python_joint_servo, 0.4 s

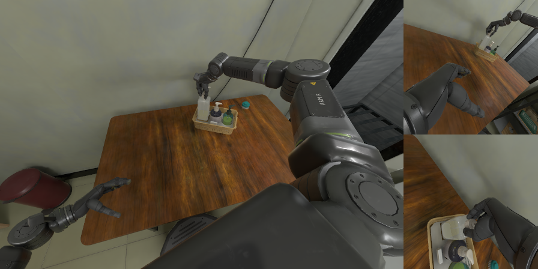R joints 94 48 -103 70 82 -47 19, 633 -349 213, -2 -5 -100, 99 13 -3, 25, tips 15 26 125, 21 63 126, 4 68 126, -12 60 121, -27 62 110. L joints 3 56 -28 104 124 -47 -13, 326 155 120, -39 -82 -42, -90 43 0, 96, tips 15 13 123, 21 -104 125, 4 -106 125, -12 -107 122, -28 -104 102. Torso joints 323. Base. Head -28 50. Camera 70 -36 659, 55 -30 -78, -47 -88 1
right.servo_j([1.642, 0.843, -1.800, 1.217, 1.437, -0.818, 0.328])
right.gripper.move(0.025)
right.move_thumb(0.015, 0.026, 0.125)
right.move_index(0.021, 0.063, 0.126)
right.move_middle(0.004, 0.068, 0.126)
right.move_ring(-0.012, 0.060, 0.121)
right.move_little(-0.027, 0.062, 0.110)
left.servo_j([0.058, 0.971, -0.480, 1.818, 2.158, -0.814, -0.229])
left.gripper.move(0.096)
left.move_thumb(0.015, 0.013, 0.123)
left.move_index(0.021, -0.104, 0.125)
left.move_middle(0.004, -0.106, 0.125)
left.move_ring(-0.012, -0.107, 0.122)
left.move_little(-0.028, -0.104, 0.102)
torso.move(0.323)
base.move(0.000, 0.000, 0.000)
head.move(-0.488, 0.871)

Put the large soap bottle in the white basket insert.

right.servo_j([1.626, 0.838, -1.798, 1.202, 1.437, -0.804, 0.321])
right.gripper.move(0.021)
right.move_thumb(0.015, 0.029, 0.124)
right.move_middle(0.004, 0.066, 0.125)
left.move_index(0.021, -0.105, 0.124)
